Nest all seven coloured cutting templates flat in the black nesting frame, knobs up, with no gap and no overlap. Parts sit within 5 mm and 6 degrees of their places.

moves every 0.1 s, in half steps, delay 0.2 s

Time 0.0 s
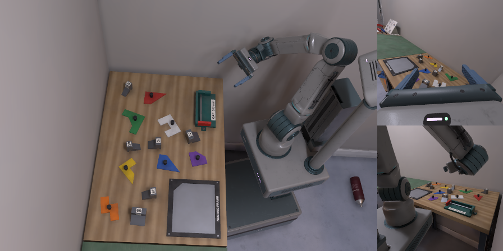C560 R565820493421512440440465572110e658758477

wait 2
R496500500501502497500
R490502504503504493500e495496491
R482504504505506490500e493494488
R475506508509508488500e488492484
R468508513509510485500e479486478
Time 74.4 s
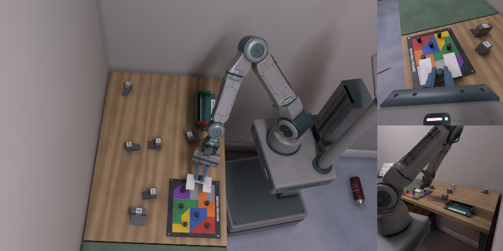C560 R541879393479569431403494524017e582781494

R504534500500498500500
R501516502
R500506500
hold
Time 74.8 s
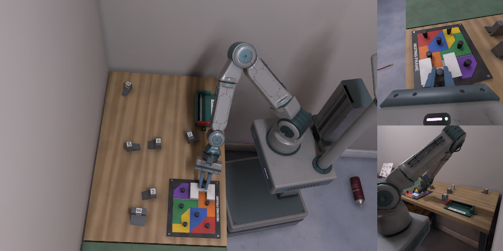C560 R544888390483569429402494518017e574789493

hold
hold
R500502504
R499506505
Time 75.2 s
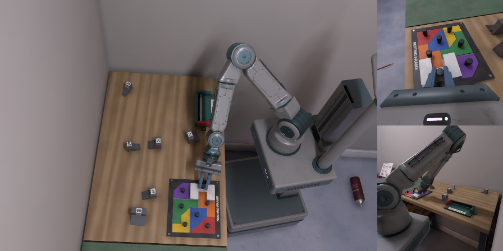C560 R544889390483569430402494518017e574790493

R500510504
R501512502501500502500
R504508502
R507504503502500499500
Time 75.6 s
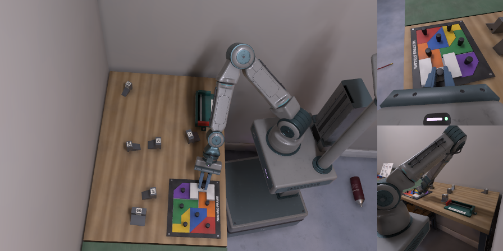C560 R544891391483569430402494518017e574791494

R505504504504500495500
R500506500507500493500
R501508497508500490500
R499508498506500491500
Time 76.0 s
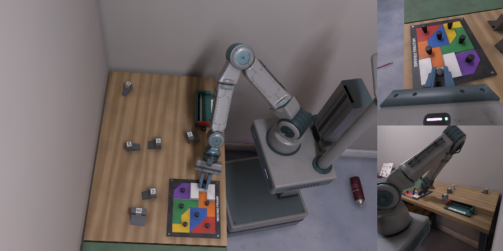C560 R545892391484571431402495518017e573791493

R498504501504500495500
R498502501
hold
hold
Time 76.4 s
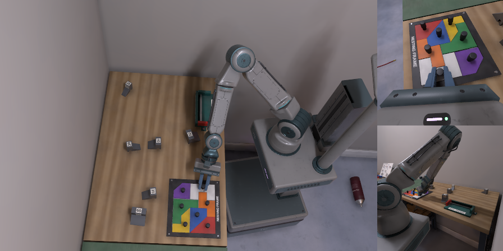C560 R545893391487574434402499518017e573788487

R498500501500500500514
hold
R500500500
hold
hold
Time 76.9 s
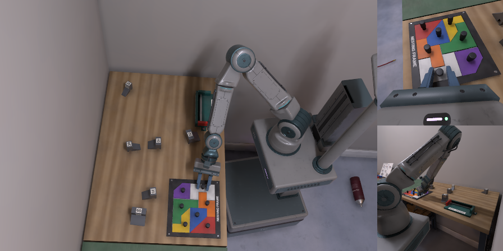C560 R544893391487574434402499518031e573787487

hold
R500484500
R499464503
R500436512
R503418520500500500520
R506412529
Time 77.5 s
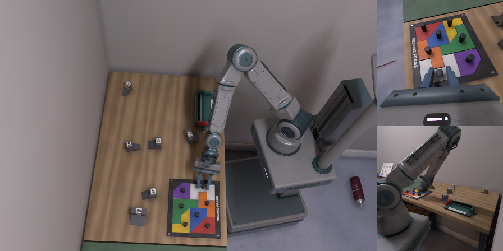C560 R544890391487574434402499518031e575785487

R506418534500500500535
R505434535
R503448531500500500520
R503464524
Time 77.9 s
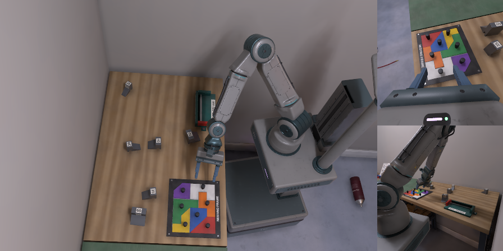C560 R546874396487574435402498518070e590773490

R502474515
R502488508
R499496503
hold
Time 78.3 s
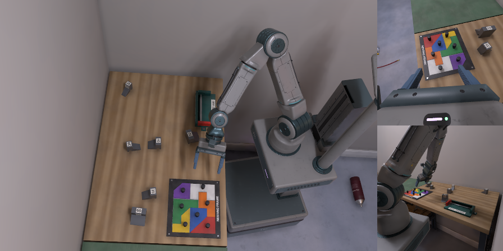C560 R546865402487575435402498518090e600768492

hold
hold
hold
hold
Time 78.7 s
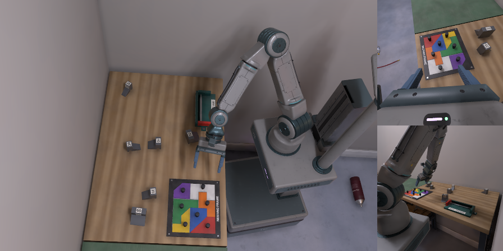C560 R546865402487575435402498518090e600768492

hold
hold
hold
hold
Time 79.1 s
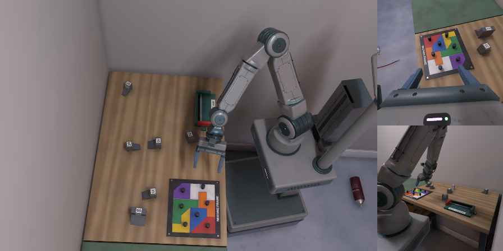C560 R546865402487575435402498518090e600768492

hold
hold
hold
hold
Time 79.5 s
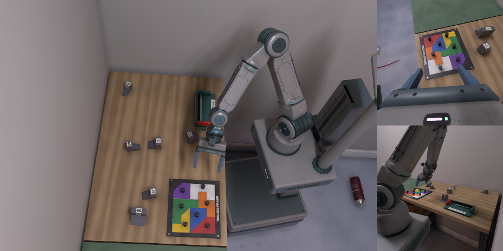C560 R546865402487575435402498518090e600768492

done
